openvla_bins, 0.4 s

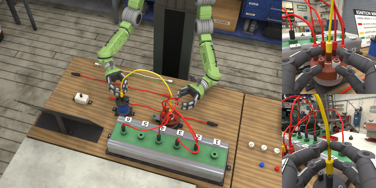R -100 -18 1596, 39 73 -56, -92 30 -24, 1, tips 19 -8 145, 18 9 145, -18 12 145, -18 -12 145. L 202 46 1628, -74 55 -39, -68 -57 46, 23, tips 19 19 147, 18 -20 147, -18 -19 147, -18 19 147. Base. Camera 2252, -2 -61 -79

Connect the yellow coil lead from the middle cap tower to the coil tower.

129 132 135 128 128 128 0 128 137 117 128 119 110 128 119 110 128 138 110 128 128 128 128 128 128 45 128 128 128 128 128 128 128 128 128 128 128 128 128 128 128
